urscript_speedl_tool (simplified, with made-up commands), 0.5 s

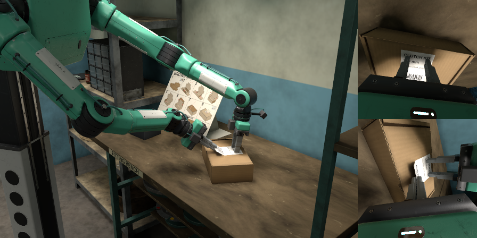R 129 572 1226, 81 58 7, 58 -81 6, 0. L 219 580 1233, -14 99 -1, 8 0 -100, 35. Base. Camera 669, -1 35 94, 100 1 0

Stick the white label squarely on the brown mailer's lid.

right: speedl(in_tool([0.000, 0.008, -0.011, 0.00, 0.00, 0.00]), a=5)
right: rq_move(222)
left: speedl(in_tool([0.001, 0.000, 0.001, 0.00, 0.00, 0.00]), a=5)
left: rq_move(173)
set_base([0.000, 0.000, 0.000])
